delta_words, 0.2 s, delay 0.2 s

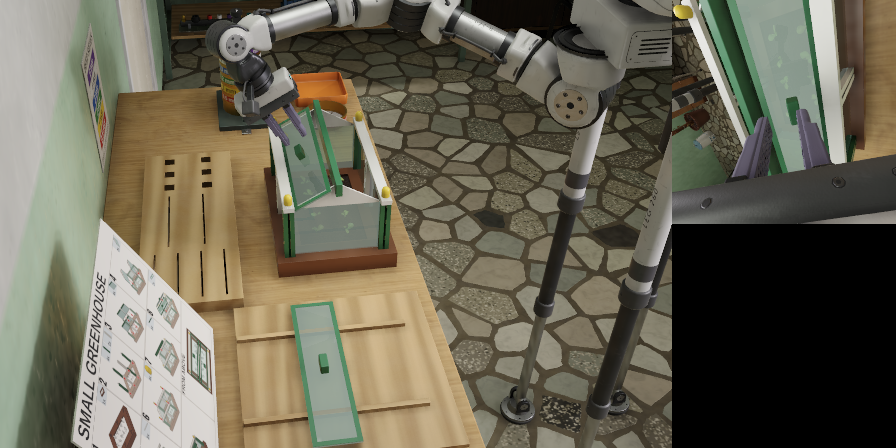R -73 793 1313, 48 87 8, -86 49 -14, 26. Base. Camera 1013, 1 61 79, 100 -1 0

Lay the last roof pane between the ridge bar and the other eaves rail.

R right 14 up 5 near 88 tipnear 1 tipleft 7 open 6 B500500500
